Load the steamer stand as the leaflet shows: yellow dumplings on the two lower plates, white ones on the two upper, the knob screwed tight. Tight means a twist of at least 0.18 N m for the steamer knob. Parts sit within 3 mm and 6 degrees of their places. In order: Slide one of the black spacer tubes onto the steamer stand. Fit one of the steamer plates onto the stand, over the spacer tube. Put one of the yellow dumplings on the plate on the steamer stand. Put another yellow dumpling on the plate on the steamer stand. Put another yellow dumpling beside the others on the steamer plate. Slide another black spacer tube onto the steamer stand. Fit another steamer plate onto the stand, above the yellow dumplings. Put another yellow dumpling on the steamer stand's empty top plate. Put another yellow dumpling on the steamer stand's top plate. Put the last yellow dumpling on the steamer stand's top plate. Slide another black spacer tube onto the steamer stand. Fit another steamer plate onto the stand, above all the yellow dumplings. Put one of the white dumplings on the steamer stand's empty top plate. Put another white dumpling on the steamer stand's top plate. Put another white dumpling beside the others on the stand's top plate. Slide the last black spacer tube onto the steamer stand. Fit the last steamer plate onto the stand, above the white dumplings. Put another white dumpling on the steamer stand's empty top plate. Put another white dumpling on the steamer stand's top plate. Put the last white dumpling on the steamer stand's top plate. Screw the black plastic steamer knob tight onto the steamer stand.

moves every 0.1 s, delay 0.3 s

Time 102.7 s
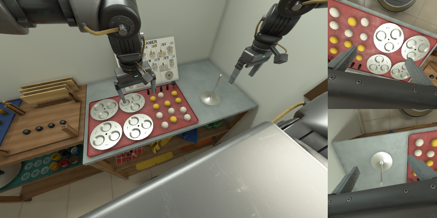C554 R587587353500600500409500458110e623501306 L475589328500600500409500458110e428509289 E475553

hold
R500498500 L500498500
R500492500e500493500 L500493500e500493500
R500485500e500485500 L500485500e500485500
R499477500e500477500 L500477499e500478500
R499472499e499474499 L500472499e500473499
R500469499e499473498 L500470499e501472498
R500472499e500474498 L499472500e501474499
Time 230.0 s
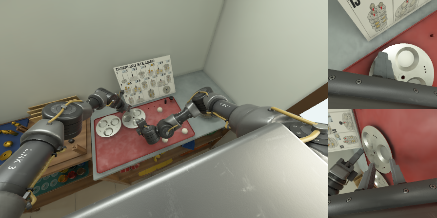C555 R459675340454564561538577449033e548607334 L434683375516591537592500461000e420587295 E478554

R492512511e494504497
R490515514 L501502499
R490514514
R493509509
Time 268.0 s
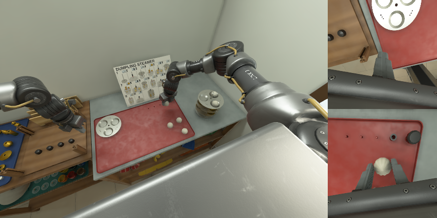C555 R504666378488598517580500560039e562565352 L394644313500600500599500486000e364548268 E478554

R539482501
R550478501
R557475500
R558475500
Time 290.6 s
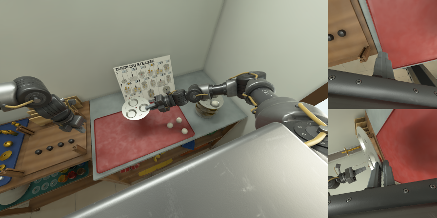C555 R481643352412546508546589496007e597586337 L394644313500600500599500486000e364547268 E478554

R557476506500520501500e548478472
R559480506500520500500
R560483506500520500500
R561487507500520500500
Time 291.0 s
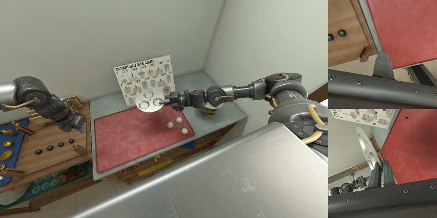C555 R500635355416546528543589485007e617579327 L394644313500600500599500486000e364547268 E478554

R562491507500520501500
R563495506501520501500
R564497506500521500500
R564499506500520500500
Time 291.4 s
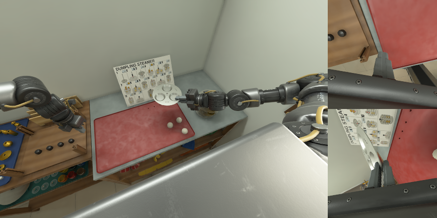C555 R523629357426546549538589474007e633571314 L394644313500600500599500486000e364547268 E478554

R564500506500520500500
R564503505501520500500
R564505505501521500500
R563508505500520500500
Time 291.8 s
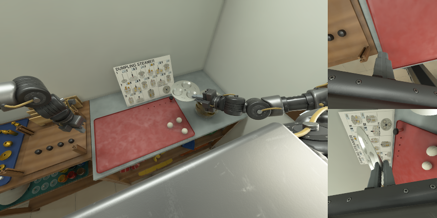C555 R548628360442546567530589465007e642563302 L394644313500600500599500486000e364547268 E478554

R562511505500518500500
R555512504500513500500
R542513503501508500500
R526510501
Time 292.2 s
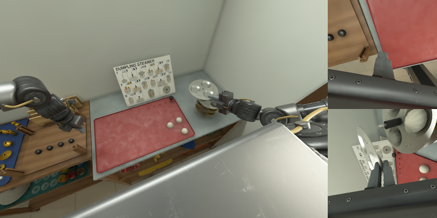C555 R575632362463546581519589458007e646557296 L394644313500600500599500486000e364547268 E478554

R511506500
R503501500
hold
hold
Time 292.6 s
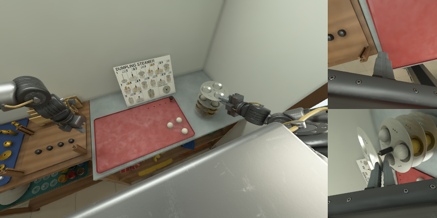C555 R584635362467546582517589457007e646555294 L394644313500600500599500486000e364547268 E478554

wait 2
R499501500
R499503500500500501500
R499505499
R499507499
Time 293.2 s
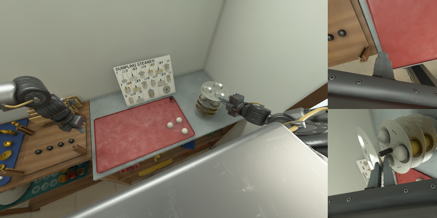C555 R584635362467546582517589457007e646556294 L394644313500600500599500486000e364547268 E478554

R499509499
R499510500500500500500
R500509500
R500509500
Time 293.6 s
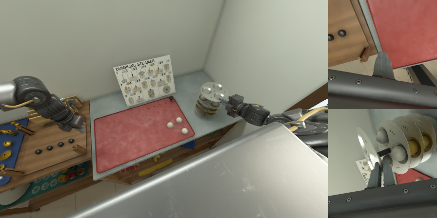C555 R584637362466546582516589457007e646558295 L394644313500600500599500486000e364547268 E478554

R500509500
R500508500
R500505499
hold
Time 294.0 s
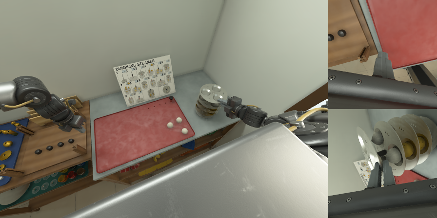C555 R584641362466546582516589456007e645561297 L394644313500600500599500486000e364547268 E478554

hold
hold
hold
hold
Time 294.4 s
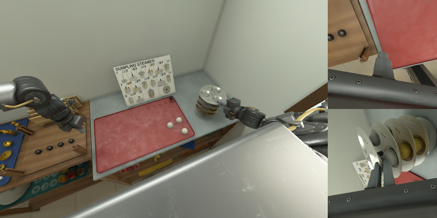C555 R584643362467547582516589456007e645562297 L394644313500600500599500486000e364547268 E478554

R499499500
hold
hold
R499499499500500500515
R499499499500500500512
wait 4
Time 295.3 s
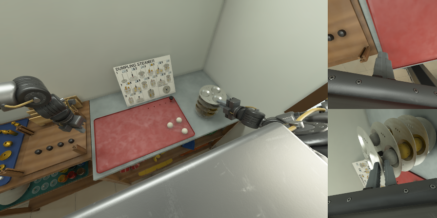C555 R584643362467547582516588456022e645562297 L394644313500600500599500486000e364547268 E478554

R502497495
R506491486
R509483476
R510475470500499499500
R501478474499496497500
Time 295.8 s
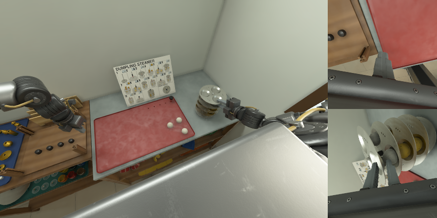C555 R584642360467546582516589456019e645560296 L394644312500600500599500486000e364547267 E478554

R485492484498490492500
R471506493497486488500
R465514497497484486500
R464516497497484485500
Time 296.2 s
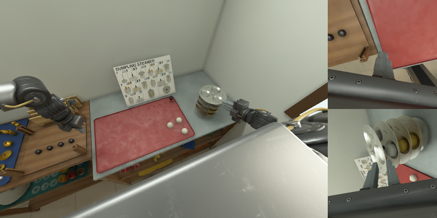C554 R586635351466548581520588456019e647552292 L394644313500600500599500486000e364547268 E478554

R465516497497484486500
R465515496497484486500
R466515496496484486500
R466516496496484485500
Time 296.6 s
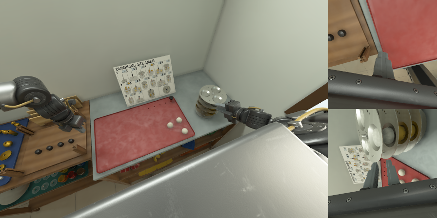C555 R573640349460558571544580460019e646556295 L394644312500600500599500486000e364547267 E478554

R466516497496484486500
R466516497496484486500e484518526
R466515497496484486500
R467515497496484485500
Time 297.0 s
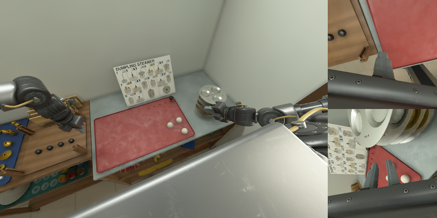C555 R559646348458570558568566469019e643563301 L394644313500600500599500486000e364547268 E478554

R467517495496484485500
R468516496496484485500
R467516496496484485500
R468515497497484485500
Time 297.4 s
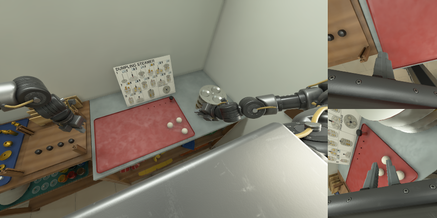C555 R547652347461579548583553481019e634570313 L394644313500600500599500486000e364547268 E478554

R469516497497484485500
R469516496496484485500
R469515497496484485500
R468515497496484485500e435503536
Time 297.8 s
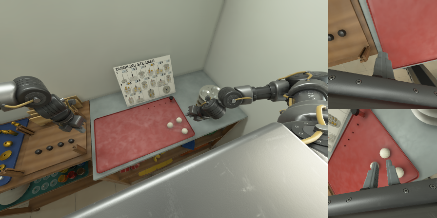C555 R533658346468588536594534500019e617577329 L394644313500600500599500486000e364547268 E478554

R469515497497484485500
R468516497497484485500
R469518497497484485500
R474522498497487488500
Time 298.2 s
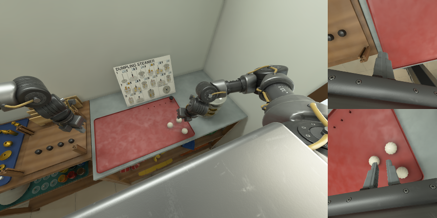C555 R523663345478594527597518517019e593579342 L394644313500600500599500486000e364547268 E478554

R482525499498491492500
R492522499499496495500
R497512499500498498500
hold
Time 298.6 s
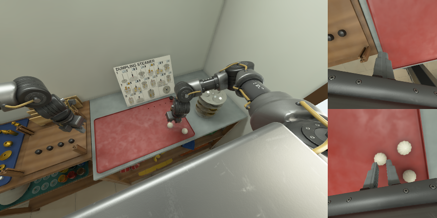C555 R512672344491598520593501536019e573583346 L394644313500600500599500486000e365547268 E478554

hold
hold
R500500500500500500533
hold
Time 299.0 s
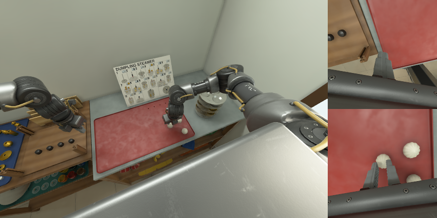C555 R510675344492598520593500537019e570585346 L394644313500600500599500486000e364547268 E478554

hold
hold
hold
hold
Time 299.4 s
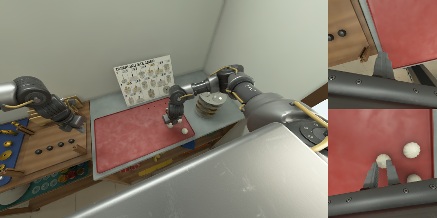C555 R511675344493598520593500537028e571585346 L394644313500600500599500486000e364547268 E478554

R500501500
R500509500
R500518501
R500523501
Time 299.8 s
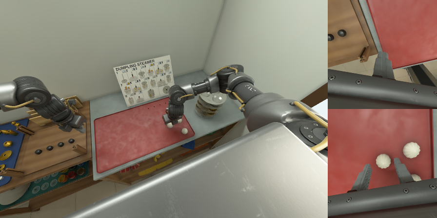C555 R511675344492598520593500537052e571585346 L394644313500600500599500486000e364547268 E478554

R500522501
R500514501
R501506500
hold
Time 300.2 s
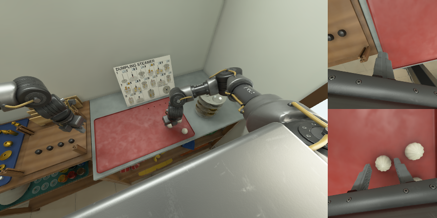C555 R510683344493598519593500537052e570589344 L394644313500600500599500486000e364547268 E478554

hold
L500500500
R500500500500500500484
hold
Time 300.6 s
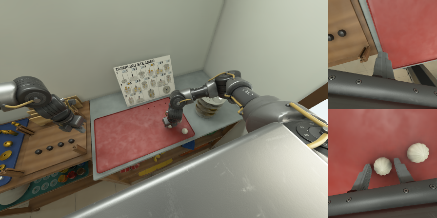C555 R511685344493598520593500537052e571590344 L394644313500600500599500486000e364547268 E478554

hold
hold
R500492500
R500479500500500500495
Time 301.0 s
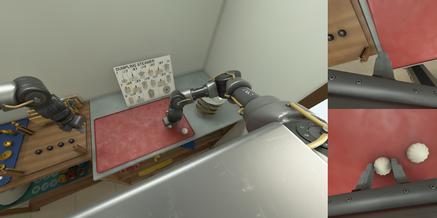C555 R511685344493598520593500537040e571590344 L394644313500600500599500486000e364547268 E478554

R504464501
R512454503e512468510
R519455505
R523466506e524470506
R519480504e518479503
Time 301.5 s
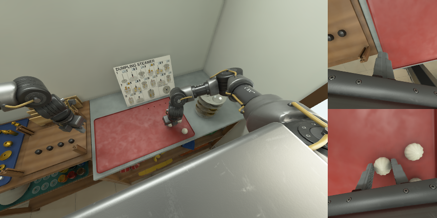C555 R512673345492598520593500538039e573583346 L394644313500600500599500486000e364547268 E478554

R511491503e510487502
R503497501
hold
hold
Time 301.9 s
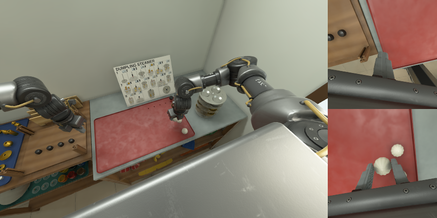C555 R519664347492598520593500538039e579574348 L394644313500600500599500486000e364547268 E478554

hold
hold
R501500500
R501500501
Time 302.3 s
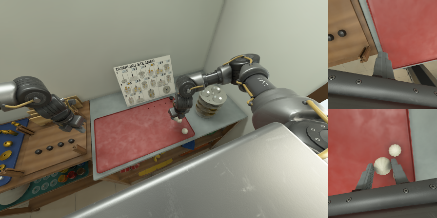C555 R519664347493598520593500537039e579574348 L394644313500600500599500486000e364547268 E478554

hold
hold
hold
R509493502
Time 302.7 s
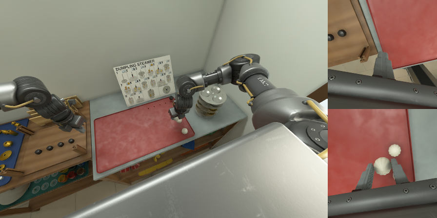C555 R519664347493598520593500538039e580574348 L394644313500600500599500486000e364547268 E478554

R519485504
R532474508
R540467510e545468492
R545462512e549461488
R546461513e549463483
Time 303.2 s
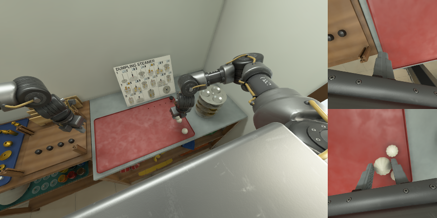C555 R526659348493598520593500537039e587570347 L394644313500600500599500486000e364547268 E478554

R546461512e550469478
R546462513
R547463513
R548465513e543477467
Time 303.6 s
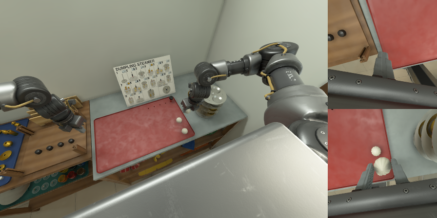C555 R543644353492598520593500538039e605557341 L394644313500600500599500486000e364547268 E478554

R551470515e542481465
R553476517e537487465
R554487518
R553497519
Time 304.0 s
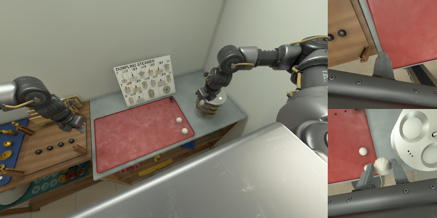C555 R558633358492598520593500538039e622549328 L394645313500600500599500486000e364548268 E478554

R542517515
R526532509
R511533504
R503523502
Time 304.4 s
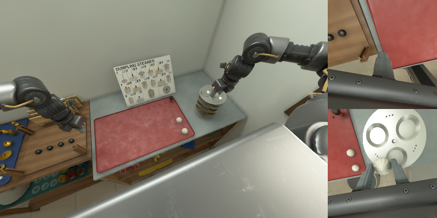C555 R579628365492598519593500537039e633549317 L394644313500600500599500486000e364547268 E478554

R499511500
hold
hold
hold
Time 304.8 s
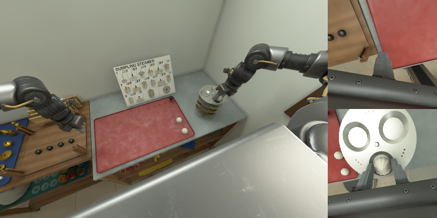C555 R583639366493598519593500537039e633552317 L394644313500600500599500486000e364547268 E478554

hold
hold
hold
R498500500
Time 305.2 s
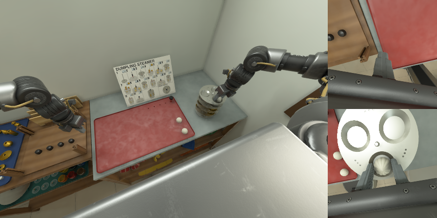C555 R583639366493598519593500537039e633552317 L394644313500600500599500486000e364547268 E478554

hold
hold
hold
R500499500500500501514
R500499500500500501513
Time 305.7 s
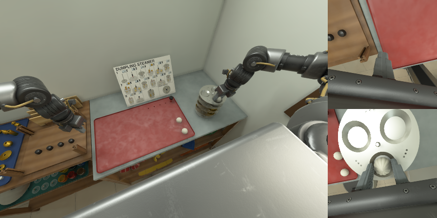C555 R583639366493598519593500537039e633552317 L394644313500600500599500486000e364547268 E478554

hold
hold
R500498500
R500488499
R497477498
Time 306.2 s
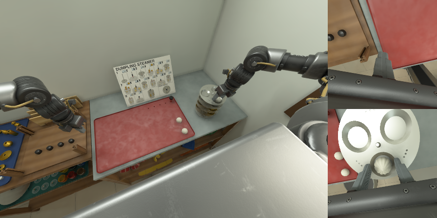C555 R583639366492598519593500537052e633552317 L394644313500600500599500486000e364547268 E478554

R483474491500502500500
R467481482500504499500
R454492476500505499500
R450502476499506499500
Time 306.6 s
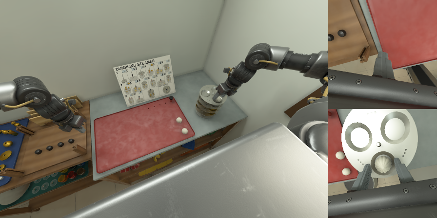C555 R582634366492598520593500537052e633551316 L394644313500600500599500486000e364547268 E478554

R449513479499506500500
R450522484499506500500
R454532489500506500500e455512537
R457538494500506500500e455516534
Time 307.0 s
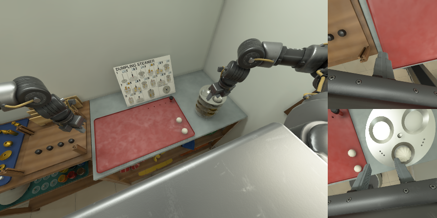C555 R563632357494598520596500530052e623550328 L394644313500600500599500486000e364547268 E478554

R461542498500506500500e455521528
R462544500500506501500e456528522
R463545502500506501500e457530518
R464546501500505501500e457532514
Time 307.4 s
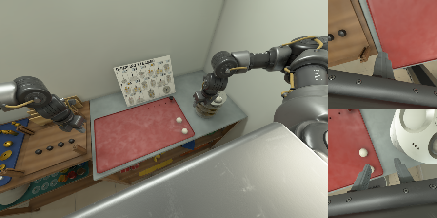C555 R548644354496598520597500523052e605556340 L394644313500600500599500486000e364548268 E478554

R467545502500505500500e460531511
R471545501501504500500e464532506
R480539501501503500500
R490530500
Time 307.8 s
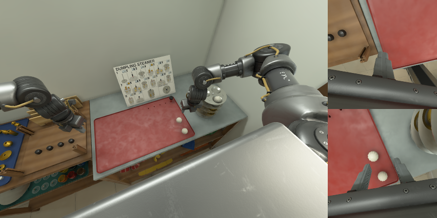C555 R533663354497598520599500515052e589568346 L394644313500600500599500486000e364547268 E478554

R497517500
hold
hold
hold
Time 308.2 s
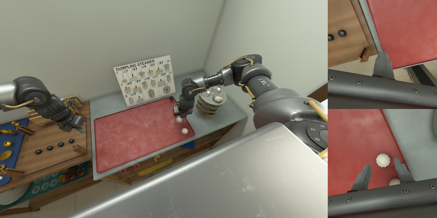C555 R527675354498598521599500512052e582577347 L394645313500600500599500486000e364547268 E478554

hold
R500500501
R500500502
hold
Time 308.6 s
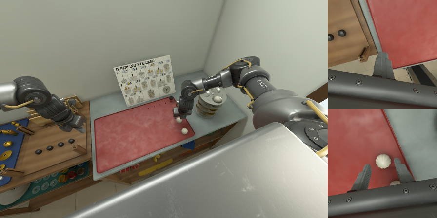C555 R527676354498598521599500512052e582577347 L394644313500600500599500486000e364547268 E478554

hold
hold
R500509500
R501518500
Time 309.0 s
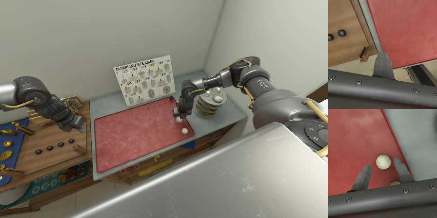C555 R527676355498598521599500512052e582577347 L394644313500600500599500486000e364547268 E478554

R502523499
R501521499
R500513500
R500506499
R500500500
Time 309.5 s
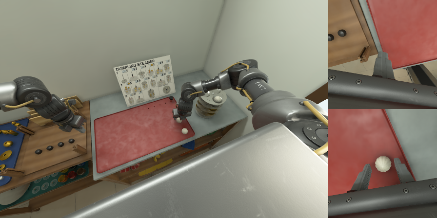C555 R527683355498598521599500512052e581581345 L394644313500600500599500486000e364547268 E478554

hold
hold
hold
hold
